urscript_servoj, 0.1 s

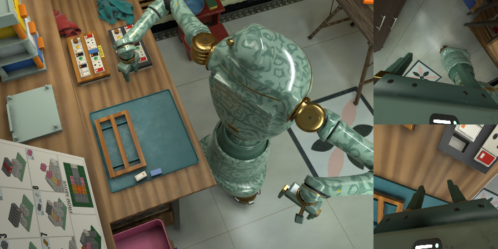R joints 103 120 -109 119 -126 91 55, 231 -553 851, 0 0 -100, -99 -14 0, 57. L joints 63 93 -43 135 138 -118 83, 329 379 987, 0 0 -100, 0 -100 0, 110. Torso joints 270. Base. Camera 823 264 2214, -36 -29 -89, -64 77 1
servoj([1.8016, 2.1001, -1.9024, 2.0785, -2.2078, 1.5851, 0.9595]) # right
rq_move(124) # right
servoj([1.1002, 1.6186, -0.7485, 2.3570, 2.4082, -2.0591, 1.4524]) # left
rq_move(0) # left
set_torso([0.270])
set_base([0.000, 0.000, 0.0000])

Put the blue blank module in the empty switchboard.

servoj([1.7754, 1.9637, -1.9045, 2.1846, -2.2280, 1.5705, 0.8875]) # right
servoj([1.1029, 1.6207, -0.7456, 2.3575, 2.4139, -2.0616, 1.4532]) # left
set_torso([0.269])
set_base([0.000, 0.000, -0.0001])
